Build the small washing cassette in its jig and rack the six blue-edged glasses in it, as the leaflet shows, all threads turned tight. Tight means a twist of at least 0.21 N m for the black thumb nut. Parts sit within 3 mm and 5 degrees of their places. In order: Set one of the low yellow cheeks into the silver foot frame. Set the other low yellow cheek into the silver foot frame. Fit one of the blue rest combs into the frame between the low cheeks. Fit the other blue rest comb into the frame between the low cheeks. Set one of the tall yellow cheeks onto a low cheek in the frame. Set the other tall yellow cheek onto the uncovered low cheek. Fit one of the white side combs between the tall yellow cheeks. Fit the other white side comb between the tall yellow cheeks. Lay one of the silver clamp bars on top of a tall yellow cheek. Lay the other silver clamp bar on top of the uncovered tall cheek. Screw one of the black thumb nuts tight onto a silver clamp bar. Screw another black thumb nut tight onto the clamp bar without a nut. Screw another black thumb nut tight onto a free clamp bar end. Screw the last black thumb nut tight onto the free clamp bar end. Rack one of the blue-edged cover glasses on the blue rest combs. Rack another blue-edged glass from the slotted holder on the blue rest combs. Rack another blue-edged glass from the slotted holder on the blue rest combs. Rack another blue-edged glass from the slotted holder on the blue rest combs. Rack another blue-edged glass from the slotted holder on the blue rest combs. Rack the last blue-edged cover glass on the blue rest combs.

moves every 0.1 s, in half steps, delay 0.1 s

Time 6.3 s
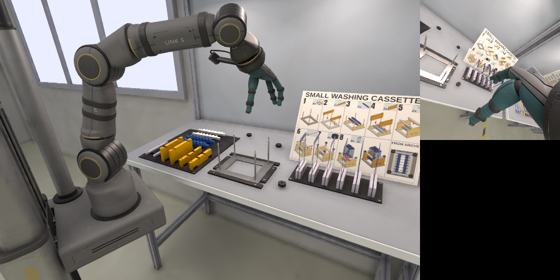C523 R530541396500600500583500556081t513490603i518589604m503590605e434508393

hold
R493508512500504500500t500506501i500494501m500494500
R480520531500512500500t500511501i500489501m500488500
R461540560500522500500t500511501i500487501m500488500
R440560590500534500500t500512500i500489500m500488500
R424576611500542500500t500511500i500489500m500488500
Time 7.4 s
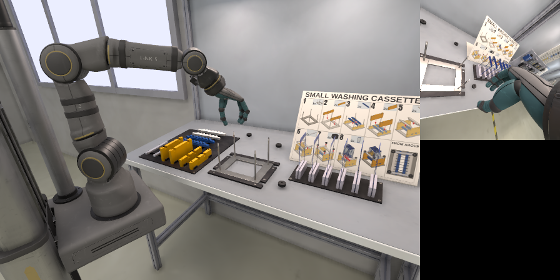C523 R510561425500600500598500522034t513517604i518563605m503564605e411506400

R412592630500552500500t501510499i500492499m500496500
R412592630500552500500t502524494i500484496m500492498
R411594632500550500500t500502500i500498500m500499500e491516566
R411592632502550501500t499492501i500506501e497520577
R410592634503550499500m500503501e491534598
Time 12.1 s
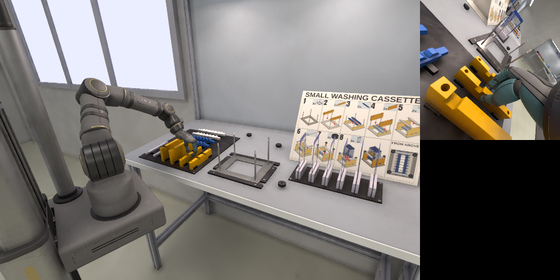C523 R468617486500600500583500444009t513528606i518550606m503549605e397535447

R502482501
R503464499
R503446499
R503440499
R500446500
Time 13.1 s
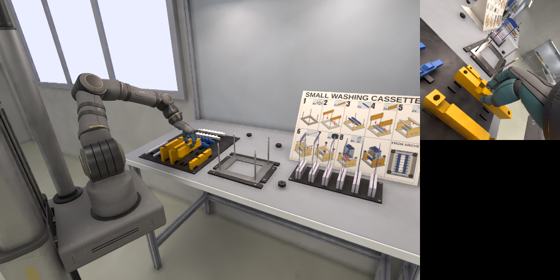C523 R468606486500600500583500444009t512528606i518549605m503549605e397530443

hold
R521488492
R542476483502500501500
R575456473
R599440462504502502500e553472492
R621428456504502502500e567470492
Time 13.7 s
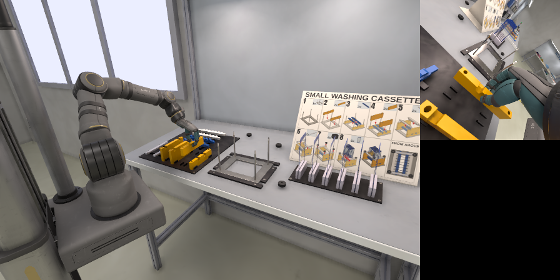C523 R473603484500600500583500444009t512528606i518549605m503549605e399529443

R632422450
R635420449504500502500
R630422449
R615434454504500500500
R594450462
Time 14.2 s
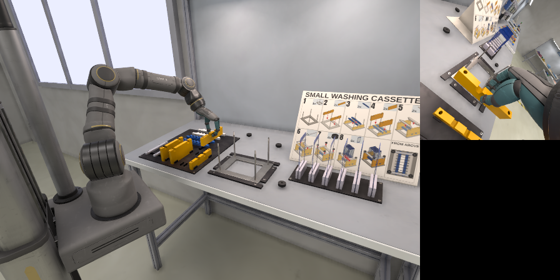C523 R497589476499600502582503443009t512528606i518549605m503549605e412524442

R563476475
R535498484
R514510493
hold
R501506498
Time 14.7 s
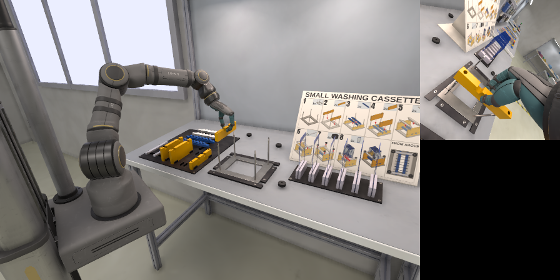C523 R509584471499600504582503443009t512528606i518549605m503549605e419524442

hold
hold
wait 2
R500502500
R500506500
R501508498
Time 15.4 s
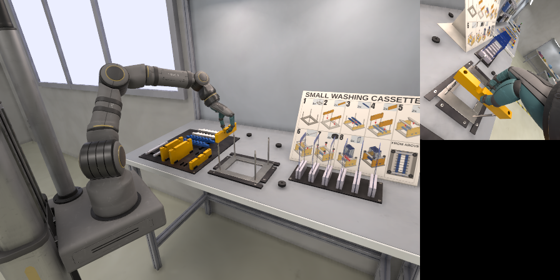C523 R509585471499600504582503443009t512528606i518549605m503549605e419525442

R503508497
R503506499
R502504501
R499502502
R497500501
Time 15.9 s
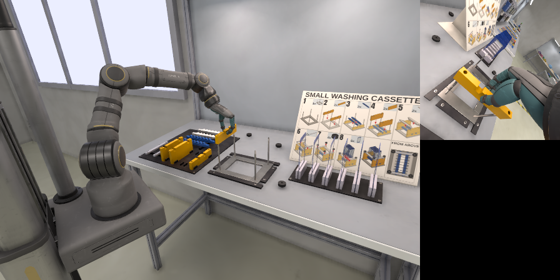C523 R509586471499600504582503443009t512528606i518549605m503549605e419525443

R497500497
R500500496
R502502494
R503502497
R503504499
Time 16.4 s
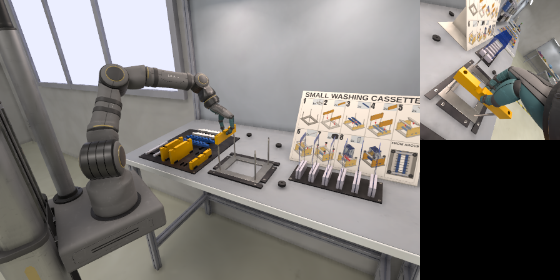C523 R509587471499600504582503443009t512528606i518549605m503549605e419525443

hold
hold
hold
R501500498
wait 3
R503506499501500503500
R503512499
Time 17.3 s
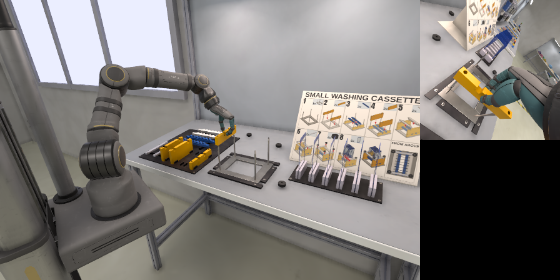C523 R509587471499600504582503443009t512528606i518549605m503549605e419525443

R503514499
R503510499500500500500
R503506499
R502504501
R499502502e503496497
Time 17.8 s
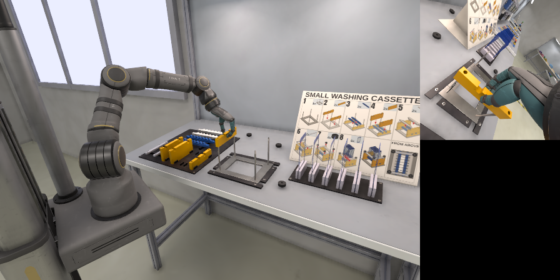C523 R509590471498600504582504443009t512528606i518549605m503549605e420526444

R498502499
hold
R500500496
R502500496
R503502497
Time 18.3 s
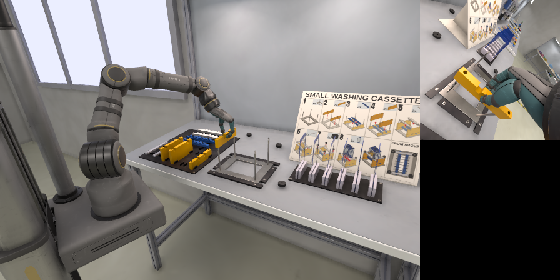C523 R509590471498600504582504443009t512528606i518549605m503549605e420525443

R503502499
R502504501
hold
hold
R501500498
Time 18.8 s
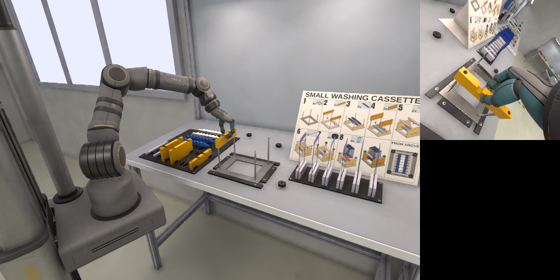C523 R509591471498600504582504443009t512528606i518549605m503549605e420526444

hold
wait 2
R501518498
R501538498
R501562498
R501578498
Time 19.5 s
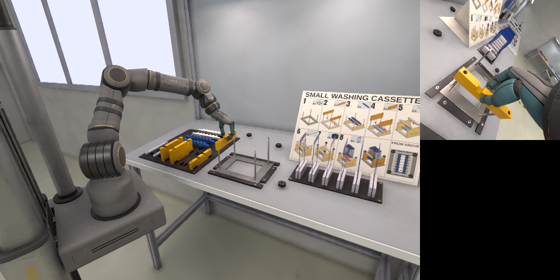C523 R509594471498600504582504443009t512528606i518549605m503549605e420526444

R501588498
R501590498
R501582498
R501572498502500501500
R501554498
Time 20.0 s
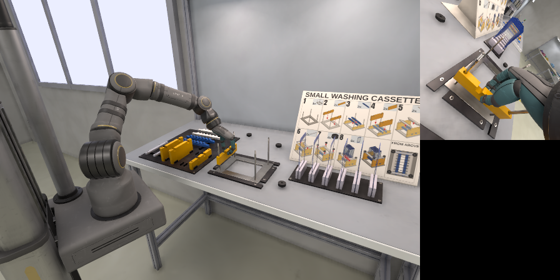C523 R509611471498600504582504443009t512528606i518549605m503549605e421532449

R501536498
R501520498
hold
hold
hold
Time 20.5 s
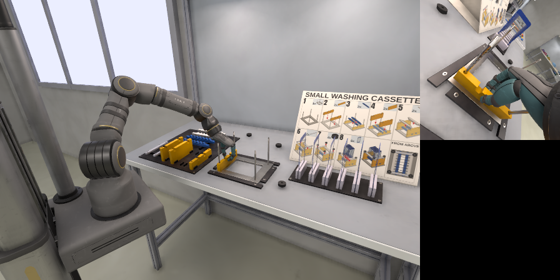C523 R509617471498600505582504443009t512527606i518548605m503549605e422536451

Rt499503499i500501500m500500501
Rt500501500i500500501m500499500
Rt500499500i500501500m500501500
R500498500i500501499m500501499
R498478499t500499499i500502499m500502499e498486490
R488454502t500498500i500503500m500503500e488474482
R457434510498500499500t500492499i500508500m500509500e463462475
R419430522496500498500t500491499i500510500m500511500e435460470
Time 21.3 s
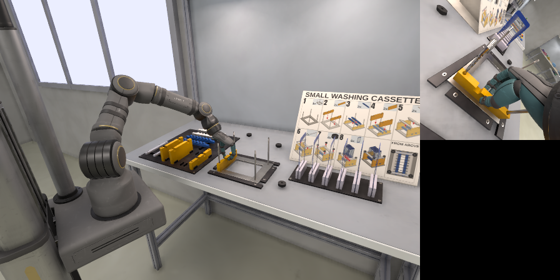C523 R508614471498600505582504443015t512525605i518552605m503552605e421534450

R382446532494500498500t501494499m500508500
R363468535493500497500i500504500m500503500
R373492533
R396510525494498499500t500501500
R435520516
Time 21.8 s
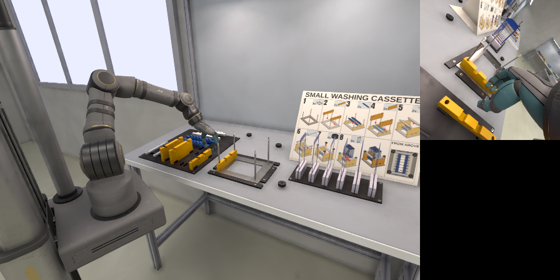C523 R488605476500600502582501443032t513517604i518561605m503561605e406529445

R466526507497500501500
R488522502
hold
hold
R501502498
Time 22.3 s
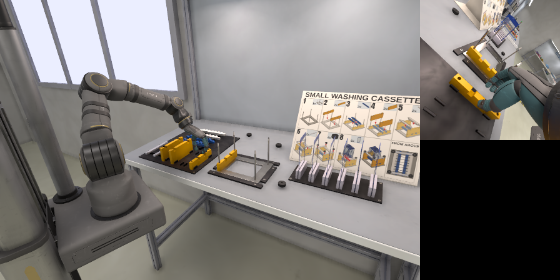C523 R480609478500600500583500443031t513518605i518561605m503561605e401530445

hold
hold
R501518498
R503536499
R503546499
R503542499e507514514
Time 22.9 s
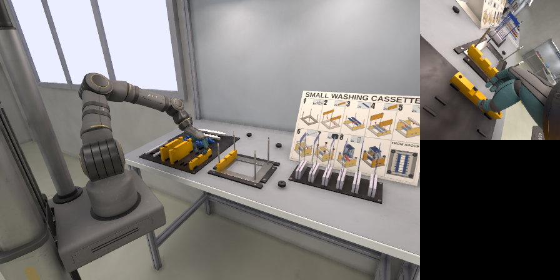C523 R480611478500600500583500444031t513518605i518561605m503561605e401531446

R501528498
hold
hold
hold
hold
